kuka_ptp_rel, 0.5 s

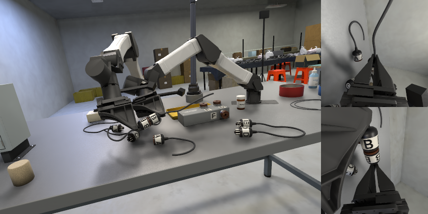R joints 16 38 76 33 75 72, 563 -72 70, 44 39 -81, 64 49 59, 7. L joints 53 56 59 38 158 -41, 499 -3 90, 84 42 -34, 39 -5 92, 7. Camera 977 197 250, -89 -38 -26, -36 92 -12

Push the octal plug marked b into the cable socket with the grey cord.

R: PTP_REL {A1 0.31, A2 -1.31, A3 2.04, A4 -0.60, A5 2.08, A6 2.45}
R: GRIP(0.0)
L: PTP_REL {A1 0.35, A2 5.10, A3 -10.50, A4 11.32, A5 0.44, A6 5.92}
L: GRIP(0.0)
